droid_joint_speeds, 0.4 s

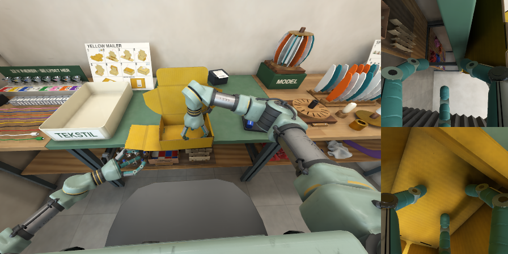R joints 77 18 -79 93 -143 120 30, 499 -42 836, 1 0 -100, -100 -5 -1, 67, tips 0 -42 146, 39 24 145, -32 19 145. L joints -11 55 -18 109 -50 31 -80, 416 226 782, 59 -79 -18, 42 11 90, 60, tips 0 38 147, 33 -19 146, -33 -19 147. Torso joints 296. Base. Camera 99 -3 1330, 68 -4 -74, -6 -100 0

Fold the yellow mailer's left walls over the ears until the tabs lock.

[0.00, 0.00, 0.00, 0.00, 0.00, 0.00, 0.00, 0.51, 0.000, 0.000, 0.000, 0.000, 0.000, 0.000, 0.000, 0.000, 0.000, 0.48, 0.21, -0.24, 0.15, -0.26, 0.10, 0.06, 0.58, 0.000, 0.000, 0.000, 0.000, 0.000, 0.000, 0.000, 0.000, 0.000, 0.000, 0.000, 0.000, 0.000]
